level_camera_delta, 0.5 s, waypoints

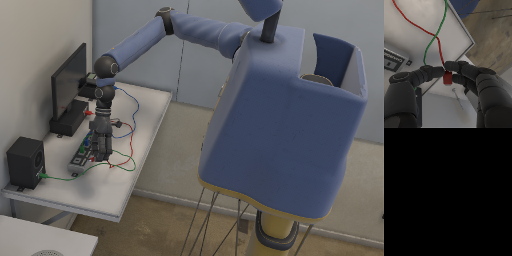R -220 1137 1357, -1 91 -41, 50 -35 -79, 6, tips 0 -18 160, 15 1 159, -15 18 161. Base. Camera 1289, 7 57 82, 99 -13 0

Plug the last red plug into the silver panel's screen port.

R528483584471552469494t500524484i500484489m500478488 B500500500
